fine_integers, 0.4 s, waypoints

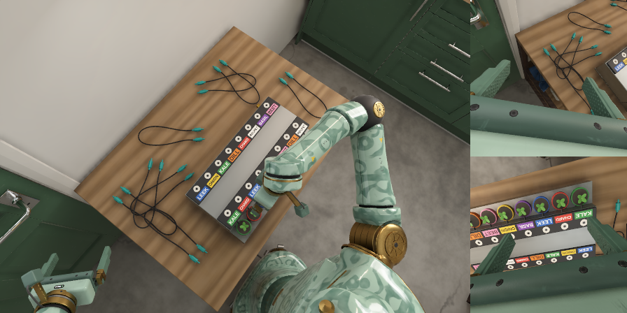R 368 -190 229, -1 0 -100, 0 100 0, 110. L 637 208 270, 49 -51 -70, -72 -70 1, 110. Base. Camera 373 21 1030, 15 -29 -95, -80 -59 5
36779,-19033,22853,-3,-31315,-23,11000,63650,20843,27043,24414,-10245,10113,11000,0,0,0

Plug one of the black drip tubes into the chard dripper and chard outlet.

36577,-19003,20518,3,-31423,-3,11000,63363,20864,24826,24404,-10247,10108,11000,-10,-5,-1
